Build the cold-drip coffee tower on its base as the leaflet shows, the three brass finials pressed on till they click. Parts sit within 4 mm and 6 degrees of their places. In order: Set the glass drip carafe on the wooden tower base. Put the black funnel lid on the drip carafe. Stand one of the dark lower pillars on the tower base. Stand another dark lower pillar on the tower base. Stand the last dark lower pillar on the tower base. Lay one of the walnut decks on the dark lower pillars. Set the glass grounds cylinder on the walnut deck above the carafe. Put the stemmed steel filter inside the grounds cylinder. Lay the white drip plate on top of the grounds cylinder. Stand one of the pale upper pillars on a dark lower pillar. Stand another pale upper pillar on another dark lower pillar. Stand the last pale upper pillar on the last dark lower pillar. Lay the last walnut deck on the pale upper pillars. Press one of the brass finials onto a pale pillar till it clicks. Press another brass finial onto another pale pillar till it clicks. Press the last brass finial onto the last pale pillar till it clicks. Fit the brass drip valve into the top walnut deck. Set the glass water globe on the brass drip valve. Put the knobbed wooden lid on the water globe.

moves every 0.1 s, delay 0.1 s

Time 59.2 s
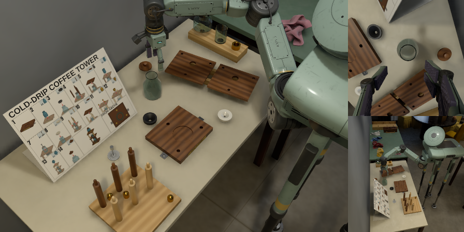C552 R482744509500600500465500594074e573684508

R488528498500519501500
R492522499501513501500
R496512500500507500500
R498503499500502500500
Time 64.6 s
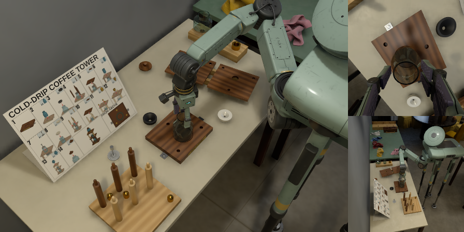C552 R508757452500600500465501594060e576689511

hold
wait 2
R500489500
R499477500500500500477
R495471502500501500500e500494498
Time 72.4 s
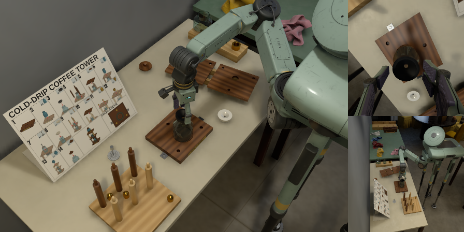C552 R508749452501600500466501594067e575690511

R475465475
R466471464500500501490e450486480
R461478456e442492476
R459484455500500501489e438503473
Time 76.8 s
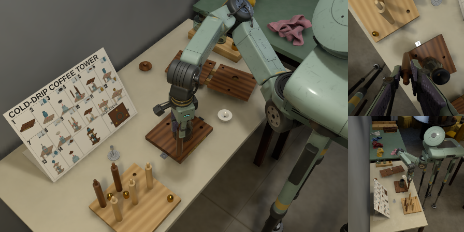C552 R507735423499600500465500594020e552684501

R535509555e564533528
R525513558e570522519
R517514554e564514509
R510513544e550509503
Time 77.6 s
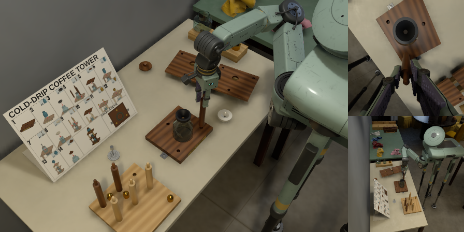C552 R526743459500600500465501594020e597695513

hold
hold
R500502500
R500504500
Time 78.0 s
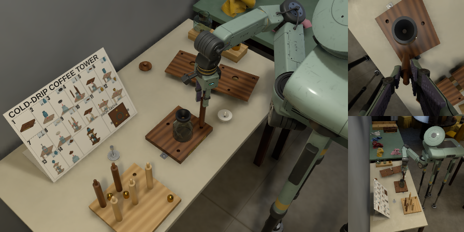C552 R526743460500600500465500594020e598695513

R500504500
R500504500
R500505501
R500505501
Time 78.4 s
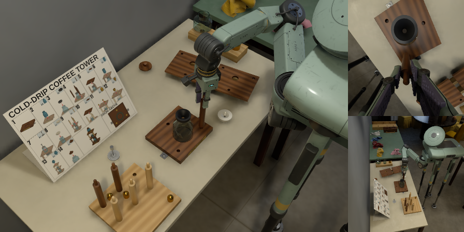C552 R526745460500600500465500594020e598696513

R500504500
R500504500
R500505500
R500505500
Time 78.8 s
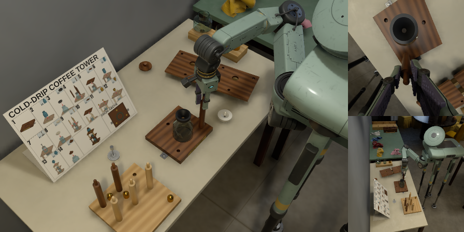C552 R526747460500600500465500594020e598697513

R500505500
R500504500500500500514
R500503500
hold
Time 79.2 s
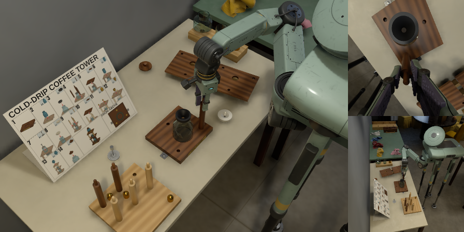C552 R526749460500600500465500594022e598698513

hold
hold
hold
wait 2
R500489500
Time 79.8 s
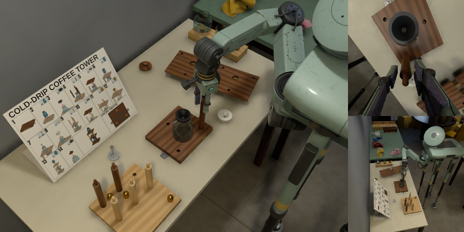C552 R526749460500600500465500594034e598698513

R500478500
R500469500
R499464499
R494463494
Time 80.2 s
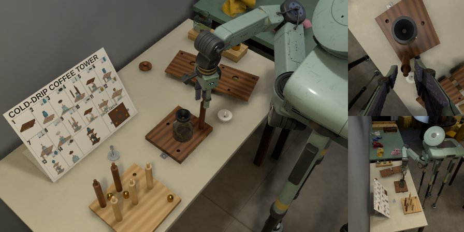C552 R526741460500600500465500594034e598694512

R486464487
R474471477
R463478468500500500504
R457487463e439480485
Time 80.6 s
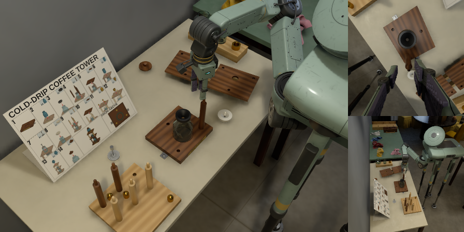C552 R520726454500600500465500594034e589683509

R454495460500500500506e432494485
R454503460e436499482
R453507460e435508480
R454510460e439511477
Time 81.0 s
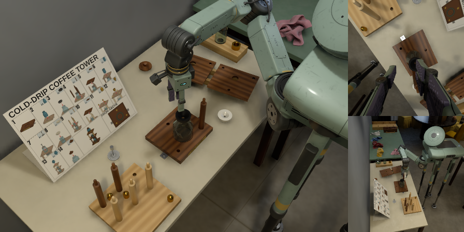C552 R500723438501600500465500594040e561678502

R455513460499500501504e446506472
R455515460e452503468
R456515461e456503465
R455515459e457505461
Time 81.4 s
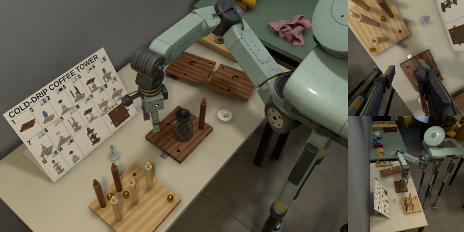C552 R481727421501600500465501594044e537680490

R456514459e461507460
R458513460e464508459
R462511463e470507460
R471508471e478507468
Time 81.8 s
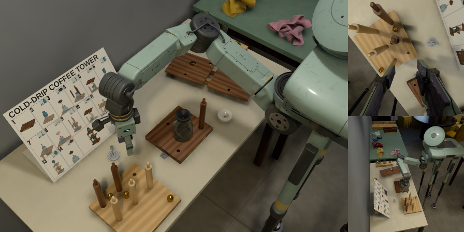C552 R462733403501600500465501594044e519683472

R479506479
R489504490
hold
hold
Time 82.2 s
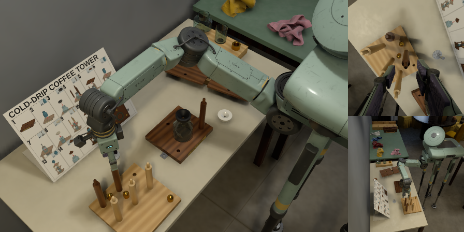C552 R452735394501600500465501594044e511685461

hold
R501509500500500501497
R501517500500500501492
R501523500
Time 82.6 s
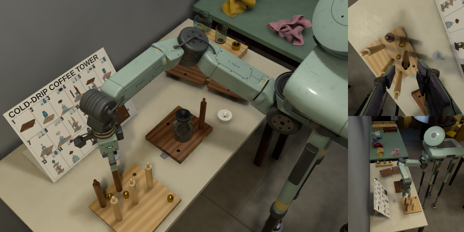C552 R453737394500600499465500594044e511686462

R501523500500500500494
R500522500
R500518500
R500511500
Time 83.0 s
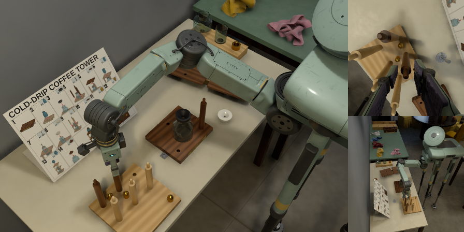C552 R453746394499600500465500594033e511690464

hold
hold
R500500500500500500476
hold
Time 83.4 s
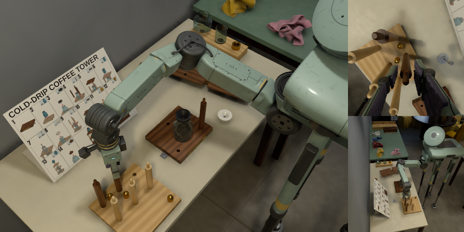C552 R453749394499600500465500594033e510691464

hold
hold
hold
hold
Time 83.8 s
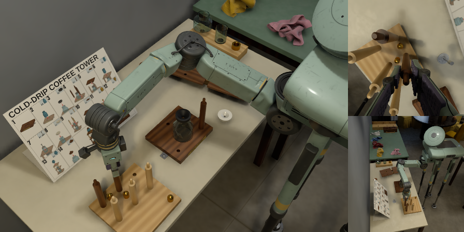C552 R453749394499600499465500594020e510691464

hold
hold
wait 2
R500490500
R500481501
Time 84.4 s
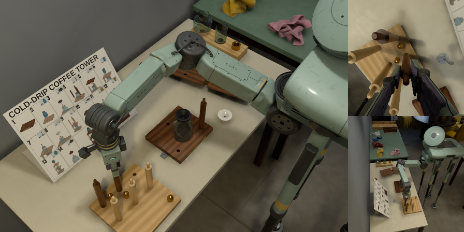C552 R453749394499600500465500594020e510691464

R502475503
R506473508
R514475522
R523481534
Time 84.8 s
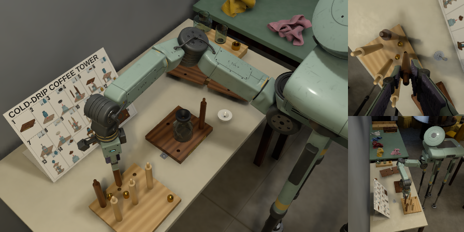C552 R454740395499600500465500594020e512686465

R529488545
R531494549
R532499552
R531502553
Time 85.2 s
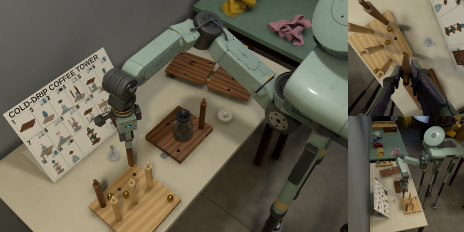C552 R465734413498600499465500594020e525683481

R530505554e541509539
R529507553
R528509554
R527510553
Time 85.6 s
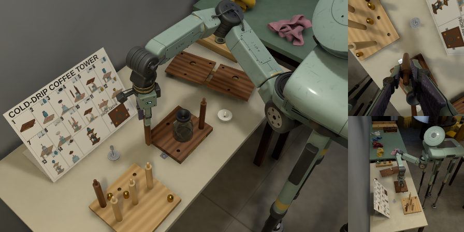C552 R478735435499600499465500594020e544686498

R526513552
R524514547
R518512535
R512510524
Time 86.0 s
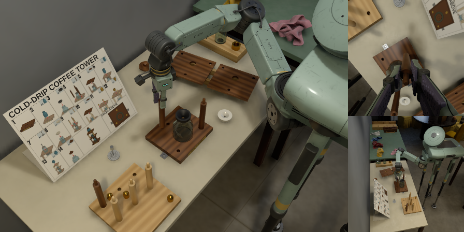C552 R490740457499600499465501594020e564691509

R506506512
R502502504
hold
hold
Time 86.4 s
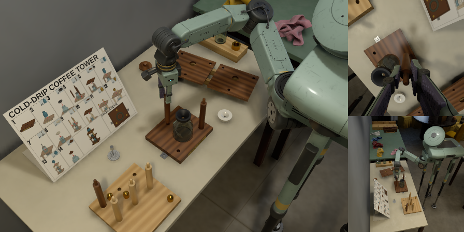C552 R493743464499600500465500594020e570694511

R500500500
R501502500
R501504500
R501505501
R500505501
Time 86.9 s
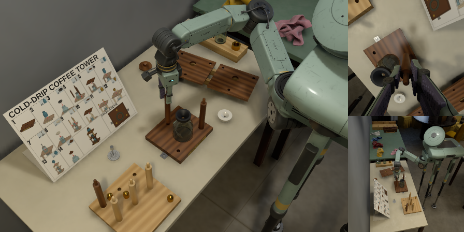C552 R494744464499600500465500594020e570694511

R500504500
R500504499
R500505499
R500505500
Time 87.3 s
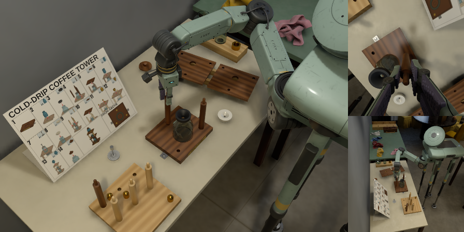C552 R494746464499600500465500594020e570695511

R500505500
R500504500
R500504500
R500504500500500500514
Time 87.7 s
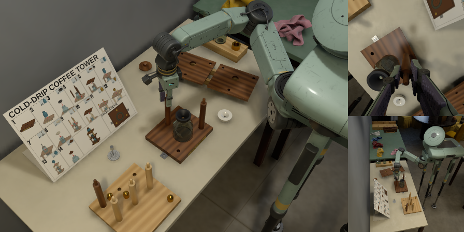C552 R494748464499600500465500594020e570696512

hold
hold
hold
hold
